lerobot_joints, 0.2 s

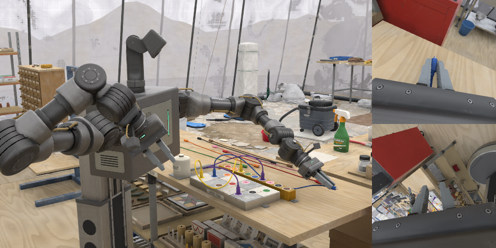R joints 146 85 -96 138 -79 36 34, 357 -361 323, 37 47 -80, -70 -42 -57, 24. L joints 79 57 -104 99 -10 -26 -84, 685 343 66, 82 -22 -53, -26 -97 0, 13. Torso joints 733. Base. Camera 882 -1325 659, -42 88 -21, 90 43 -2
{"right_j1.pos": 146.0, "right_j2.pos": 85.3, "right_j3.pos": -96.4, "right_j4.pos": 137.8, "right_j5.pos": -79.2, "right_j6.pos": 35.6, "right_j7.pos": 33.6, "right_grip.pos": 22, "left_j1.pos": 79.1, "left_j2.pos": 57.4, "left_j3.pos": -103.7, "left_j4.pos": 98.6, "left_j5.pos": -9.7, "left_j6.pos": -25.8, "left_j7.pos": -84.3, "left_grip.pos": 12, "t1.pos": 732.7, "forward.pos": 0.0, "left.pos": 0.0, "turn_left.pos": 0.0}

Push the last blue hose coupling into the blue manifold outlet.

{"right_j1.pos": 146.0, "right_j2.pos": 85.3, "right_j3.pos": -96.4, "right_j4.pos": 137.8, "right_j5.pos": -79.2, "right_j6.pos": 35.6, "right_j7.pos": 33.6, "right_grip.pos": 22, "left_j1.pos": 80.3, "left_j2.pos": 57.7, "left_j3.pos": -103.0, "left_j4.pos": 99.1, "left_j5.pos": -12.3, "left_j6.pos": -25.6, "left_j7.pos": -81.5, "left_grip.pos": 0, "t1.pos": 732.9, "forward.pos": 0.0, "left.pos": 0.0, "turn_left.pos": 0.0}
